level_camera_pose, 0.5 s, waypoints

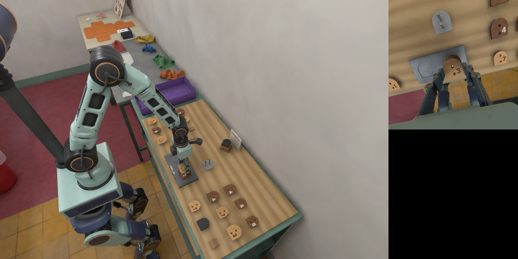R -80 888 586, 0 100 0, 44 0 -90, 54. Base. Camera 995, -2 73 68, 100 3 0
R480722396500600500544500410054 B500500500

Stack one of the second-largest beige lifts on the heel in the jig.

R480730396500600500544500410044
